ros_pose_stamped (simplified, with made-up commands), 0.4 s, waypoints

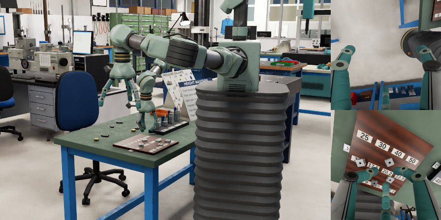R 471 -57 74, 0 0 -100, -41 -91 0, 39, tips 0 -28 146, 24 14 147, -24 14 147. L 424 420 303, 0 0 -100, 0 -100 0, 142, tips 0 82 147, 71 -41 147, -71 -41 147. Base. Camera -39 1744 582, 22 -95 -22, -97 -22 1
right_pose: {position: {x: 0.4710, y: -0.0567, z: 0.0738}, orientation: {x: 0.978, y: -0.208, z: -0.001, w: 0.002}}
right_gripper: {position: 0.0390}
right_thumb: {thumb_x: 0.0000, thumb_y: -0.0276, thumb_z: 0.1463}
right_index: {index_x: 0.0238, index_y: 0.0139, index_z: 0.1469}
right_middle: {middle_x: -0.0237, middle_y: 0.0137, middle_z: 0.1467}
left_pose: {position: {x: 0.4244, y: 0.4201, z: 0.3035}, orientation: {x: -1.000, y: 0.000, z: 0.001, w: 0.000}}
left_gripper: {position: 0.1421}
left_thumb: {thumb_x: 0.0000, thumb_y: 0.0820, thumb_z: 0.1466}
left_index: {index_x: 0.0711, index_y: -0.0410, index_z: 0.1465}
left_middle: {middle_x: -0.0711, middle_y: -0.0411, middle_z: 0.1465}
base: {forward: 0.0000, left: 0.0000, turn_left: 0.000}

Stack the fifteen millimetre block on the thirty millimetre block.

right_pose: {position: {x: 0.4712, y: 0.0236, z: 0.0532}, orientation: {x: 0.991, y: -0.137, z: 0.000, w: -0.002}}
right_gripper: {position: 0.0388}
right_index: {index_x: 0.0239, index_y: 0.0139, index_z: 0.1468}
right_middle: {middle_x: -0.0238, middle_y: 0.0136, middle_z: 0.1467}
base: {forward: -0.0002, left: -0.0001, turn_left: 0.000}
